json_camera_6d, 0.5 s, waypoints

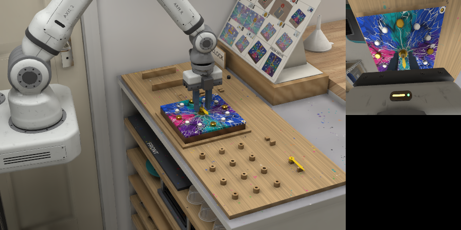R 90 -28 1775, 1 86 51, 93 -20 32, 27. Base. Camera 952, -2 -86 -51
{"arm": {"position": [0.090, -0.028, 1.775], "rotation": [-0.374, -0.465, 0.802, 0.927, -0.200, 0.316], "gripper": 0.027}, "base": [0.000, 0.000, 0.000]}

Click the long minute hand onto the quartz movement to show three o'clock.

{"arm": {"position": [0.113, -0.042, 1.741], "rotation": [-0.374, -0.465, 0.803, 0.927, -0.201, 0.315], "gripper": 0.027}, "base": [0.000, 0.000, 0.000]}
